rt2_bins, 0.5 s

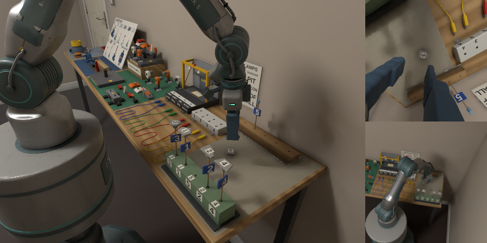R 560 -108 937, 17 13 -98, 47 86 20, 43. Base. Camera 260 -640 1313, 22 83 -52, 96 -27 -2

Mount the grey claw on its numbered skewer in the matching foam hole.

0 138 145 74 128 128 128 134 128 128 128
